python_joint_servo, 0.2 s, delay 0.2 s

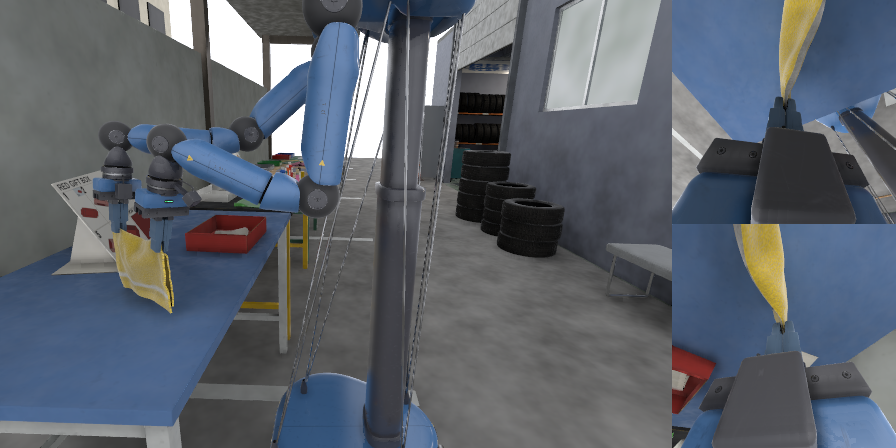R joints -29 42 53 2 -90 -109, 606 91 975, 6 8 -100, 66 75 10, 5. L joints 2 -2 118 2 -105 -44, 447 224 974, 18 -2 -98, -66 -74 -10, 5. Torso joints 790. Base. Camera 89 978 1232, -4 -97 -26, -100 3 3
right.servo_j([-0.514, 0.729, 0.924, 0.037, -1.562, -1.906])
right.gripper.move(0.005)
left.servo_j([0.042, -0.036, 2.053, 0.034, -1.836, -0.763])
left.gripper.move(0.005)
torso.move(0.790)
base.move(0.000, 0.000, 0.000)

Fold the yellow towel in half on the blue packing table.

right.servo_j([-0.528, 0.885, 0.641, 0.045, -1.431, -2.032])
right.gripper.move(0.000)
left.servo_j([0.076, -0.047, 2.078, 0.025, -1.834, -0.658])
left.gripper.move(0.000)
